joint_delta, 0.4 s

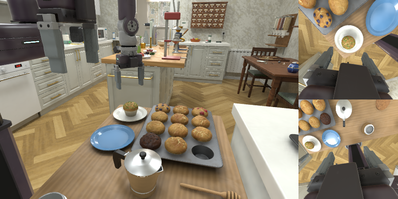R joints -48 15 21 114 0 31 48, 281 57 304, 0 0 -100, 0 -100 0, 94. L joints 45 29 39 111 4 0 -91, 255 387 152, 0 0 -100, -67 -75 0, 92. Torso joints 908. Camera 526 -238 370, -26 88 -39, 96 29 1

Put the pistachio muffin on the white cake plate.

R500504493505500498500500 L501482516492472512528500
